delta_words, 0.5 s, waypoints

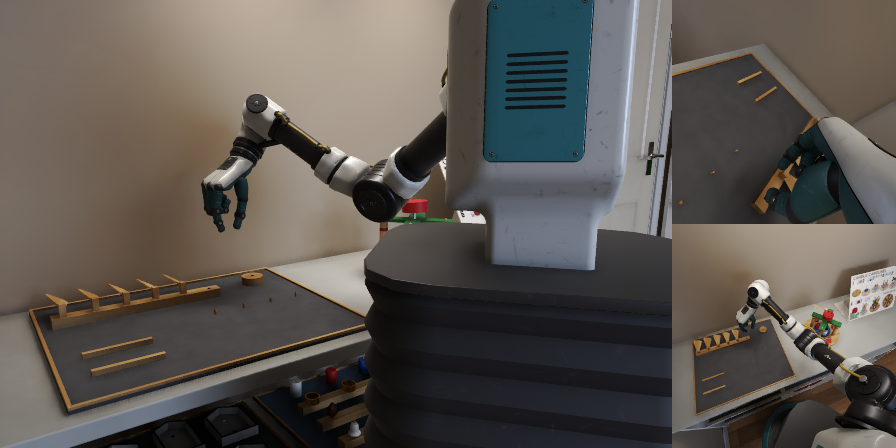R -218 219 1074, 1 100 -3, -65 -2 -76, 12, tips 15 27 124, 15 66 126, 6 43 74, -10 40 66, -21 39 59. Base. Camera 1205, 0 20 98, 100 0 0

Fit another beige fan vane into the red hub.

R left 100 down 93 near 11 cw 14 tipright 1t500500500i500500500m500500500r500500500l500500500 B500500500
